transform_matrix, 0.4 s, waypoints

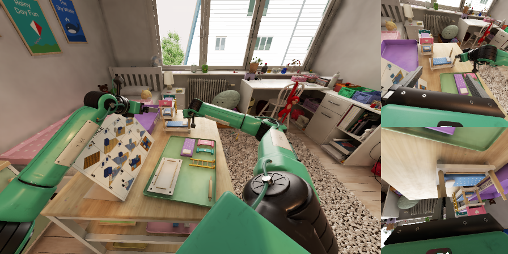R 667 -605 146, 62 -38 -69, 52 85 0, 7. L 655 -297 321, 33 -82 -47, -93 -37 0, 110. Base. Head -45 34. Camera 105 -54 582, 59 -59 -55, -71 -71 0
right matrix: -0.588 0.520 0.619 0.667 0.360 0.854 -0.376 -0.605 -0.724 0.002 -0.689 0.146; gripper: 0.007
left matrix: 0.173 -0.928 0.329 0.655 -0.432 -0.371 -0.822 -0.297 0.885 0.000 -0.465 0.321; gripper: 0.110
base: 0.000 0.000 0.000
head: -0.785 0.592

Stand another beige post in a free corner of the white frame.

right matrix: -0.594 0.521 0.613 0.667 0.363 0.854 -0.373 -0.605 -0.718 0.001 -0.697 0.138; gripper: 0.000
left matrix: 0.174 -0.928 0.328 0.656 -0.433 -0.371 -0.821 -0.297 0.885 0.001 -0.466 0.321
base: 0.000 0.000 0.001
head: -0.784 0.592
